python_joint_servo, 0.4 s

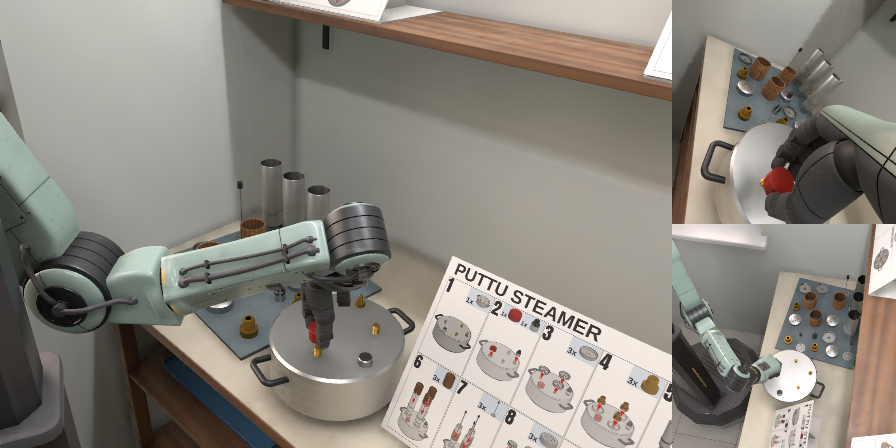R joints 113 20 89 40 -111 -87, 7 -474 177, 0 -1 -100, 98 -21 0, 24, tips 20 33 149, 31 77 150, 8 76 149, -14 52 67. Torso joints 827. Base. Camera -641 -213 752, 80 -35 -49, -38 -92 3
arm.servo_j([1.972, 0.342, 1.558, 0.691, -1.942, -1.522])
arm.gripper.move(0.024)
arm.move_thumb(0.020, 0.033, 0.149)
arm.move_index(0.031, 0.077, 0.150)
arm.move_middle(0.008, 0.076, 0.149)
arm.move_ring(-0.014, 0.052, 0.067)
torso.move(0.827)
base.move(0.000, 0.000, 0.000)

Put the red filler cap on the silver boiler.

arm.servo_j([1.932, 0.557, 1.196, 0.632, -1.955, -1.841])
arm.gripper.move(0.010)
arm.move_thumb(0.023, 0.053, 0.143)
arm.move_index(0.029, 0.066, 0.147)
arm.move_middle(0.007, 0.067, 0.146)
arm.move_ring(-0.014, 0.051, 0.067)
